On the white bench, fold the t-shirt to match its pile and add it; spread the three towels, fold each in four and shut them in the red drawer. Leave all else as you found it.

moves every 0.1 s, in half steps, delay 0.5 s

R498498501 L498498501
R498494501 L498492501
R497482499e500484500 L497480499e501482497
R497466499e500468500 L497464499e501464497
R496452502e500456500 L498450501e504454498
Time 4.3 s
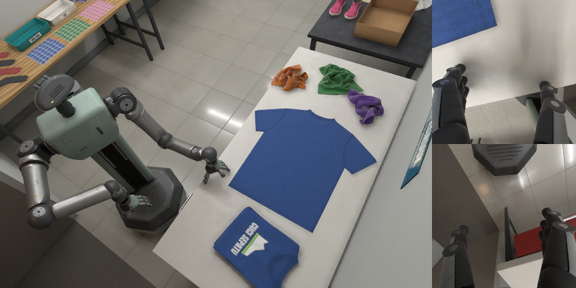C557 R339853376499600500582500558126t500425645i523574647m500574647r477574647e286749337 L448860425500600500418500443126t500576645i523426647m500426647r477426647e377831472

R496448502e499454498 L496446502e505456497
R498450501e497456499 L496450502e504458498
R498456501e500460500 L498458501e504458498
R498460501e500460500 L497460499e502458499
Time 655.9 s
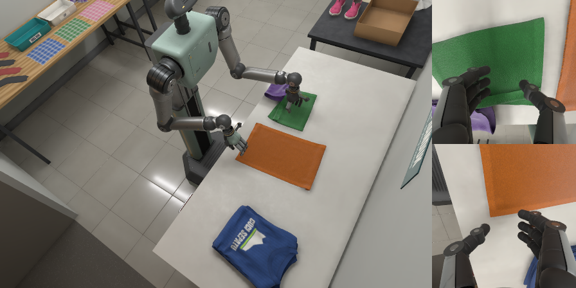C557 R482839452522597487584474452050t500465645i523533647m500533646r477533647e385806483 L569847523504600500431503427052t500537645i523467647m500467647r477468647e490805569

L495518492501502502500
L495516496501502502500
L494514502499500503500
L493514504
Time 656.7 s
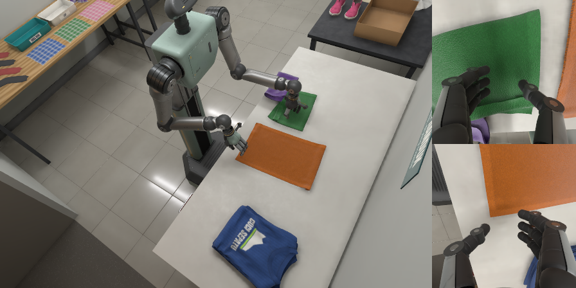C557 R482839452522597487584474452050t500465645i523533647m500533646r477533647e385806483 L566856519500600500430500429051t500535645i523467647m500467647r477467646e490804567

L481500515
L478498514
L478496514
L480496513
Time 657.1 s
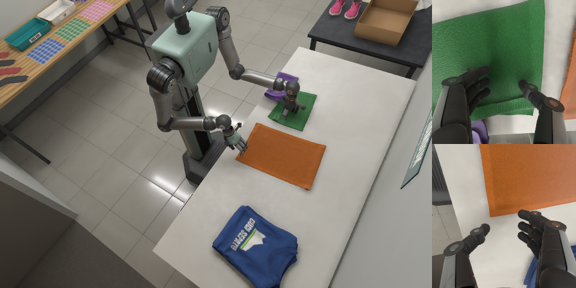C557 R482839452522597487584474452050t500465645i523533647m500533646r477533647e385806483 L563858521500600500430500429051t500535645i523467647m500467647r477467646e487805569

L482494512
L483490511
hold
hold
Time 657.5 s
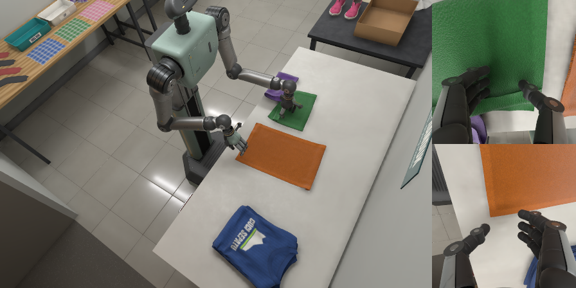C557 R482839452522597487584474452050t500465645i523533647m500533646r477533647e385806483 L559858524500600500430500429051t500535645i523467647m500467647r477467646e483806572

hold
hold
L492494505
L483488511
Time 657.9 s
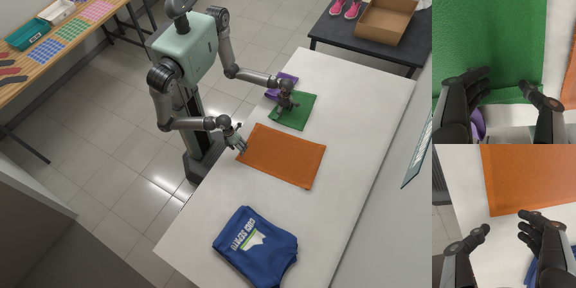C557 R482839452522597487584474452050t500465645i523533647m500533646r477533647e385806483 L556856526500600500430500429051t500535645i523467647m500467647r477467646e480807573

L480486513
L482486512
L482488512e481502500
L482492512
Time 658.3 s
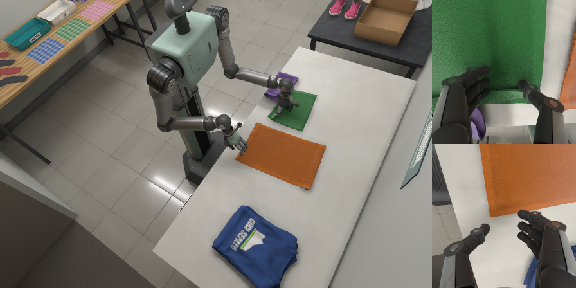C557 R482839452522597487584474452050t500465645i523533647m500533646r477533647e385806483 L556856526500600500430500429051t500535645i523467647m500467647r477467646e479807574

L478496514
L475498516
L475502516
L475504516
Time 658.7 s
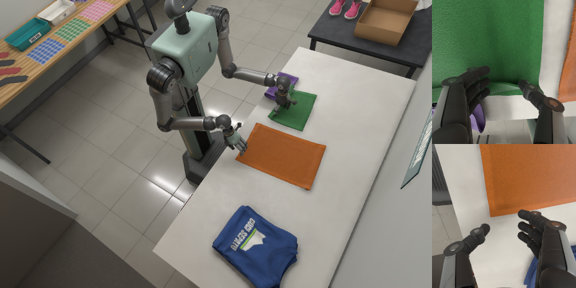C557 R482839452522597487584474452050t500465645i523533647m500533646r477533647e385806483 L552853529500600500430500429051t500535645i523467647m500467647r477467646e475808575

L475506516
L476506515
L476506515
L480504513
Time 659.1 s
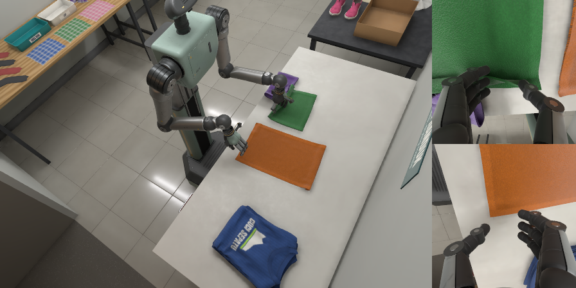C557 R482839452522597487584474452050t500465645i523533647m500533646r477533647e385806483 L547853532500600500430500429051t500535645i523467647m500467647r477467646e470808578

L482500512
L486490511
L488480510
L488472508
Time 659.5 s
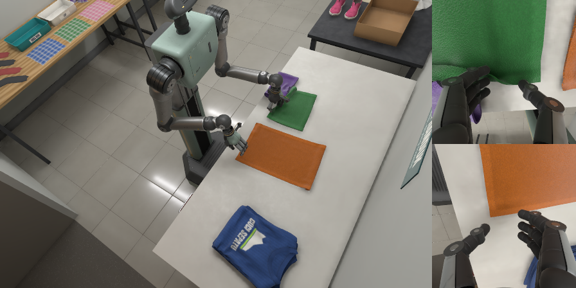C557 R482839452522597487584474452050t500465645i523533647m500533646r477533647e385806483 L542855535500600500430501429051t500535645i523467647m500467647r477467646e465808581

L492468505
L494470502
L500474496499496498500
L506478487498494494500
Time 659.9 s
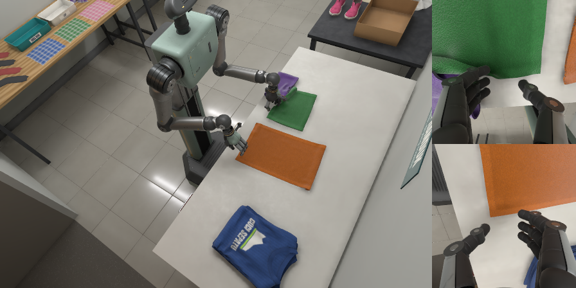C557 R482839452522597487584474452050t500465645i523533647m500533646r477533647e385806483 L539853537500600500430501429051t500535645i523467647m500467647r477467646e462808583

L512480478500494493500
L517480470500494493500
L521482465500494493500
L522486464498494494500
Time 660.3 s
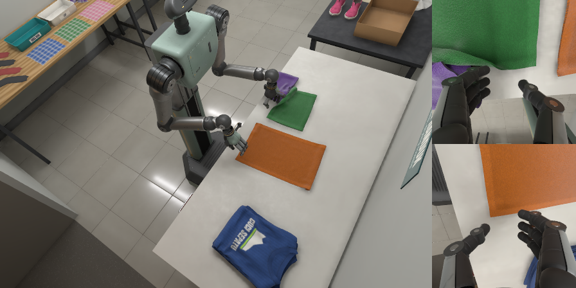C557 R482839452522597487584474452050t500465645i523533647m500533646r477533647e385806483 L539847537502600500431501428051t500535645i523467647m500467647r477467646e462808582

L522488464498494494500
L521492465500494493500
L521496470501494494500
L520498473501496497500
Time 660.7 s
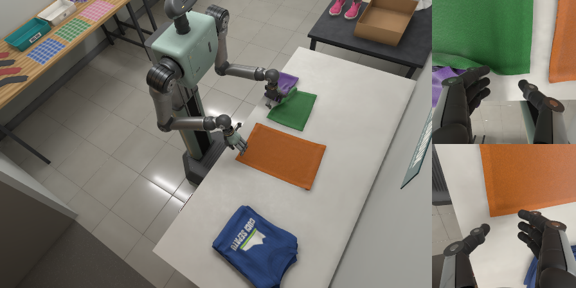C557 R482839452522597487584474452050t500465645i523533647m500533646r477533647e385806483 L543843530507600500434505425051t500535645i523467647m500467647r477467646e468808583

L520500473502496499500
L520500473503494501500
L523502473503494501500
L523504473
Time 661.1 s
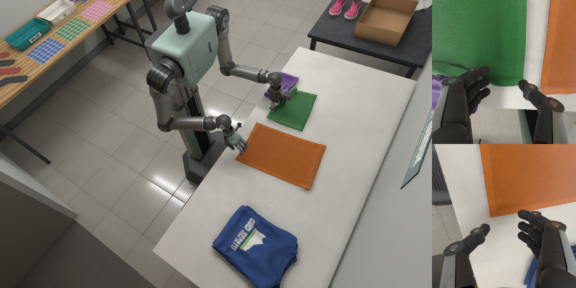C557 R482839452522597487584474452050t500465645i523533647m500533646r477533647e385806483 L548842523511599501438508422051t500535645i523467647m500467647r477467646e476808581

L521506474502496499500
L521508474502494499500
L524510475503494501500
L523512476
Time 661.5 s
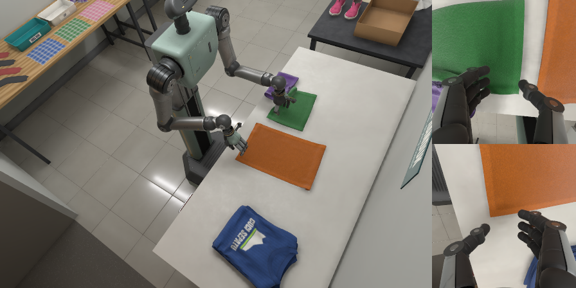C557 R482839452522597487584474452050t500465645i523533647m500533646r477533647e385806483 L553842517511599504441509420051t500535645i523467647m500467647r477467646e483807577

L514508484500498500500
hold
hold
hold
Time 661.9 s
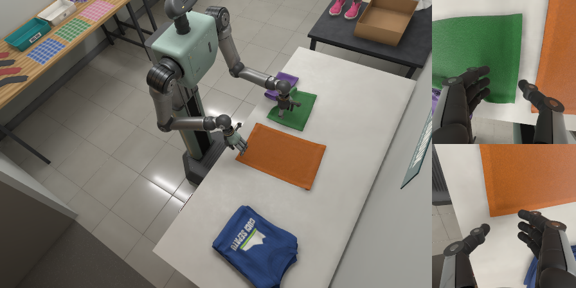C557 R482839452522597487584474452050t500465645i523533647m500533646r477533647e385806483 L558844512510599506444510418051t500535645i523467647m500467647r477467646e490805572

hold
hold
L497508502503500501500
L492520503503498501500
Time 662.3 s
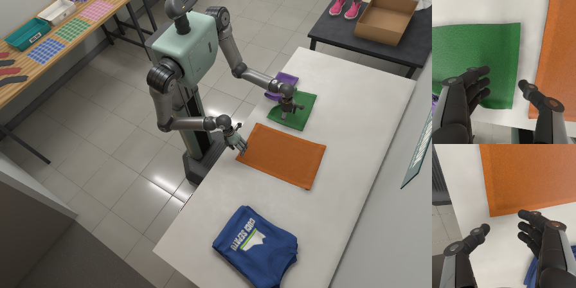C557 R482839452522597487584474452050t500465645i523533647m500533646r477533647e385806483 L560845509510599506445510417051t500535645i523467647m500467647r477467646e492804570

L489528502503496501500
L487532501504496502500
L487536501504498502500
L489536502504498502500
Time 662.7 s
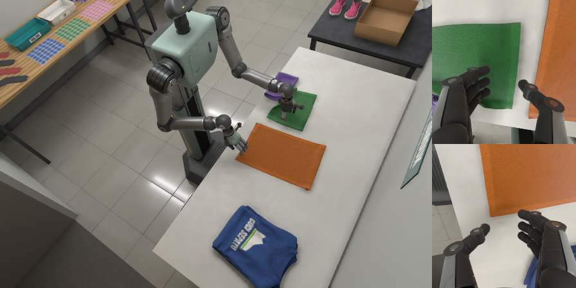C557 R482839452522597487584474452050t500465645i523533647m500533646r477533647e385806483 L559847510510599507445511417051t500535645i523467647m500467647r477467646e492804570

L489532502506498501500
L491524501503498501500
hold
L497502502
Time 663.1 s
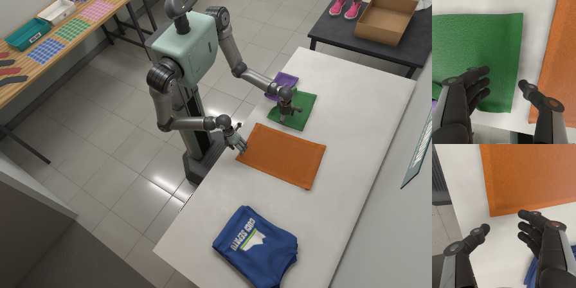C557 R482839452522597487584474452050t500465645i523533647m500533646r477533647e385806483 L557853510508599509447512416051t500535645i523467647m500467647r477467646e492804571

hold
hold
hold
L498500501
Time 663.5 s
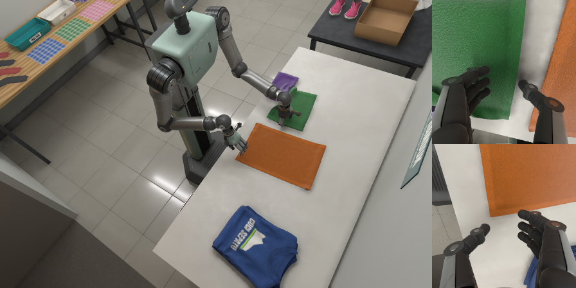C557 R482839452522597487584474452050t500465645i523533647m500533646r477533647e385806483 L556859510507599512448514416051t500535645i523467647m500467647r477467646e492804571

L499502503
hold
L498500501
L498500501
L498502501
hold
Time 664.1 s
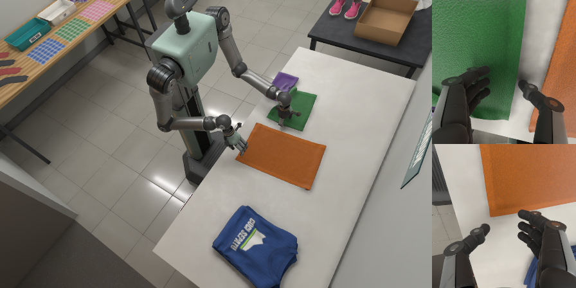C557 R482839452522597487584474452050t500465645i523533647m500533646r477533647e385806483 L556859510507599512448514416051t500535645i523467647m500467647r477467646e492804571

L498500501
hold
hold
L499500503t500496500i500504500m500504500r500503500
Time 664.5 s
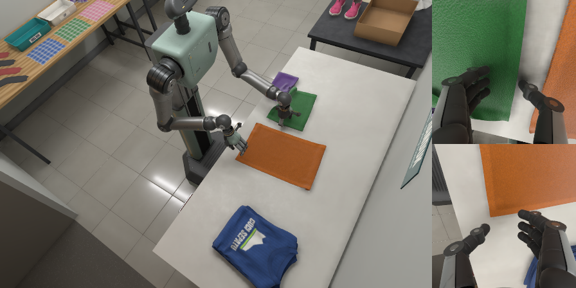C557 R482839452522597487584474452050t500465645i523533647m500533646r477533647e385806483 L556860510507599512448514416051t500535645i523467647m500467647r477467646e492804571

L502500506t500495500i500505500m500506500r500505500
L503498508t500495500i500505500
L503500508t500495500i500505500m500506500r500505500
L503500508t500495500i500505500m500506500r500505500
L503502508t500495500i500505500m500506500r500505500
L503502508t500495500i500505500m500506500r500505500
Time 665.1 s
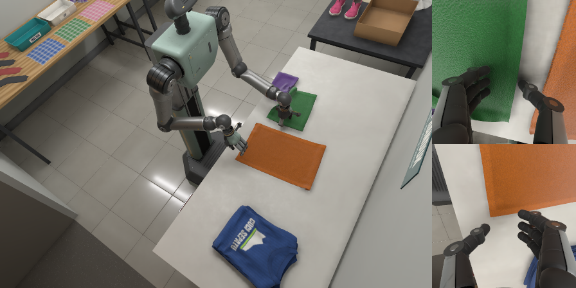C557 R482839452522597487584474452050t500465645i523533647m500533646r477533647e385806483 L556860510507599512447514416047t500534645i523469647m500469647r477469646e492804572

L502500506t500495500i500505500m500506500r500505500
L502502506t500495500i500505500m500506499r500505500
L503502508t500495500i500505500m500506499r500505500
L503502508t500495500i500505500m500506499r500505500
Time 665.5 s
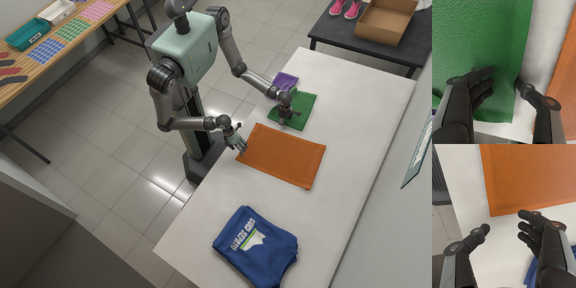C557 R482839452522597487584474452050t500465645i523533647m500533646r477533647e385806483 L557860512507599512447514416036t500529645i523475647m500475647r477475646e492805572

L503500508t500495500i500505500m500505500r500504500
L503500508t500495500i500505500m500505500r500504500
L503502508t500495500i500505500m500504500r500504500
Lt500495500i500505500m500505500r500504501
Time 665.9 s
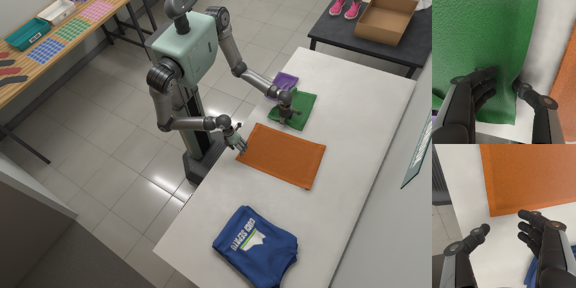C557 R482839452522597487584474452050t500465645i523533647m500533646r477533647e385806483 L558860513507599512448514416025t500524645i523480647m500481647r477481646e492805573

Lt500494499i500504500m500505500
Lt500494499i500505500m500505500r500504500
Lt500494500i500505500m500506500r500505500
L498502501500500500500t500494500i500505500m500506500r500505500
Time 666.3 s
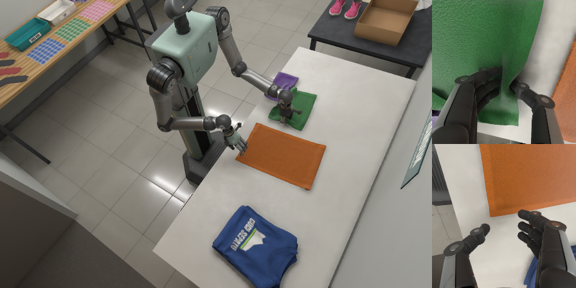C557 R482839452522597487584474452050t500465645i523533647m500533646r477533647e385806483 L559860515507599512448514416015t500519645i523487646m500487646r477487646e492805573

Lt500494500i500506500m500507500r500505500
Lt500498499i500506500m500502499r500506500
L497502499i500507499r500507499
Li500507499r500507499
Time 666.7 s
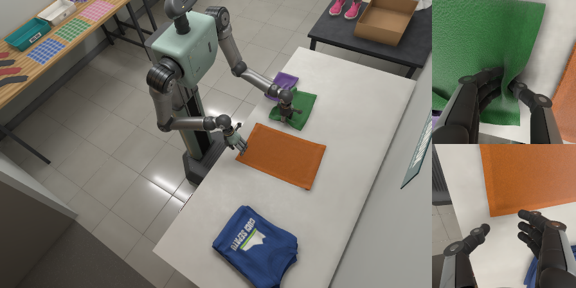C557 R482839452522597487584474452050t500465645i523533647m500533646r477533647e385806483 L559860515508599512448514416009t500516646i523490647m500489648r477490647e492805573

Lt500492497i500504498m500505498r500504498
Lt500483493i500508496m500510496r500507496
Lt500475488i500512493m500514494r500511494
L497502499t500474486i500513493m500516493r500511494
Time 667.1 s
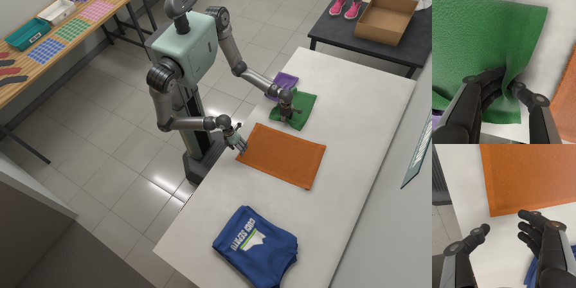C557 R482839452522597487584474452050t500465645i523533647m500533646r477533647e385806483 L559860515508599512448514416008t500516646i523494648m500490648r477494648e492805573

hold
Li500510495
hold
Lr500505498
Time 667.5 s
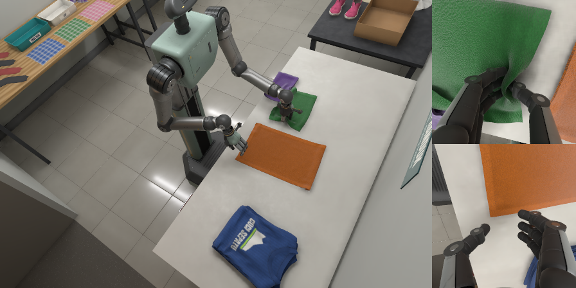C557 R482839452522597487584474452050t500465645i523533647m500533646r477533647e385806483 L559860515508599512448514416004t500512645i523498646m500490647r477500644e492805573

L498494501
L499484503498500501500
L502474506
L504470507497500502500t500478488
L505468511
